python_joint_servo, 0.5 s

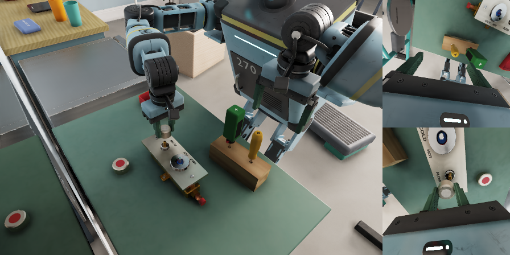R joints 118 15 -92 91 -86 90 -14, 488 -19 978, 0 -1 -100, 100 0 0, 37. L joints 136 57 -78 131 120 -104 86, 325 233 1131, 0 1 -100, 12 -99 -1, 106. Torso joints 434. Base. Camera 767 456 1517, -45 -56 -69, -79 61 2
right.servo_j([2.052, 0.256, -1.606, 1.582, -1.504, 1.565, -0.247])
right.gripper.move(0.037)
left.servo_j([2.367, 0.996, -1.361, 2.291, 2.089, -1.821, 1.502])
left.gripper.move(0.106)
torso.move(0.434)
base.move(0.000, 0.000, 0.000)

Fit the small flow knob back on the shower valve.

right.servo_j([2.049, 0.197, -1.604, 1.490, -1.510, 1.564, -0.281])
right.gripper.move(0.027)
left.servo_j([2.366, 1.147, -1.320, 2.261, 2.099, -1.923, 1.346])
left.gripper.move(0.110)
